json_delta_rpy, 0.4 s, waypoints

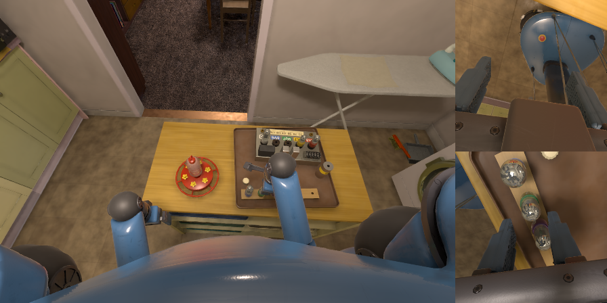R 338 -178 127, 9 1 -100, 96 -28 8, 41. L 248 241 117, 0 0 -100, 0 -100 0, 94. Base. Camera 96 -7 836, 50 -5 -86, -10 -100 0

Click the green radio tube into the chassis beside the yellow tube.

{"right": {"position": {"x": 4.5, "y": 0.5, "z": -70.2}, "rotation": {"roll": -0.8, "pitch": 5.2, "yaw": 16.9}}, "left": {"position": {"x": 0.2, "y": 0.0, "z": 0.0}}, "base": {"forward": 0.1, "left": 0.0, "turn_left": 0.0}}
